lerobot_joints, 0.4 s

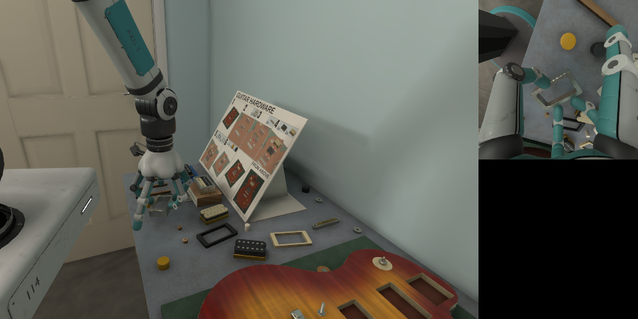R joints -53 14 135 0 31 61, 279 292 47, 0 0 -100, 99 -14 0, 44, tips 0 -33 134, 102 -34 138, 17 24 133, -16 22 133, -101 -33 138. Torso joints 687. Camera 359 -325 428, 16 91 -39, 99 -15 4
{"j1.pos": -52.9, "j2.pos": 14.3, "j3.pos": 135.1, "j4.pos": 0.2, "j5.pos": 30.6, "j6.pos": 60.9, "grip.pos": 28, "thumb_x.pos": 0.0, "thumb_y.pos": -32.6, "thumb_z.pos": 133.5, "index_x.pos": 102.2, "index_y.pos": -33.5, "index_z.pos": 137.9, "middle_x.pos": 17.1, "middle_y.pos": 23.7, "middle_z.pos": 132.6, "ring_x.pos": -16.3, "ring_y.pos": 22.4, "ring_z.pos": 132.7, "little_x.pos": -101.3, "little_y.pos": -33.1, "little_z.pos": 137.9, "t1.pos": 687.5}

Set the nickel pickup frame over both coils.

{"j1.pos": -53.2, "j2.pos": 13.6, "j3.pos": 134.6, "j4.pos": 0.1, "j5.pos": 31.9, "j6.pos": 60.8, "grip.pos": 18, "thumb_x.pos": 0.0, "thumb_y.pos": -30.4, "thumb_z.pos": 132.7, "index_x.pos": 102.4, "index_y.pos": -33.4, "index_z.pos": 137.9, "middle_x.pos": 16.4, "middle_y.pos": 22.1, "middle_z.pos": 131.8, "ring_x.pos": -15.7, "ring_y.pos": 20.5, "ring_z.pos": 131.7, "little_x.pos": -100.8, "little_y.pos": -33.1, "little_z.pos": 138.2, "t1.pos": 687.5}
